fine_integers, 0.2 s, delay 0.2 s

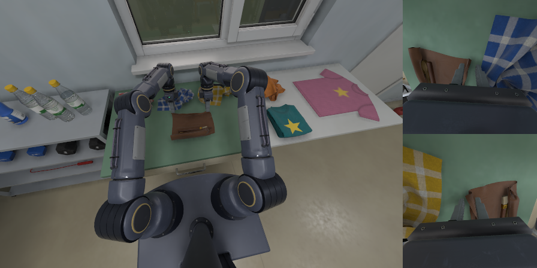R 568 -145 794, -32 2 -95, -94 5 32, 25. L 598 63 793, -33 2 -94, 94 -5 -33, 25. Base. Head -10 60. Camera 40 -12 1432, 49 -9 -87, -18 -98 0
56840,-14478,79413,19922,-21010,-3509,2509,59796,6285,79284,-20925,-19765,3348,2513,0,0,0,-1784,10511

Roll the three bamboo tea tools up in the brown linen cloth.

57551,-14455,81119,20497,-21614,-2330,3009,60269,6252,81164,-21593,-20413,2239,3013,1,-6,-5,-1784,10511
